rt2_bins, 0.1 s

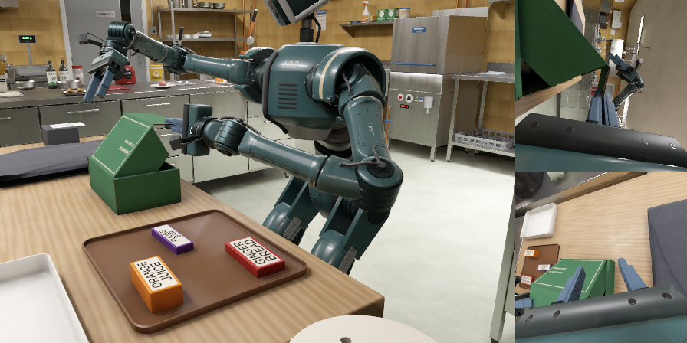R 565 -204 242, 50 40 -76, 33 -91 -26, 60. L 438 31 189, 29 -96 2, -12 -1 99, 2. Base. Camera 761 1019 372, -47 -84 -28, -87 49 -1

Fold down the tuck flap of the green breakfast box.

0 133 144 120 134 139 141 85 129 128 123 130 107 128 254 128 128 128
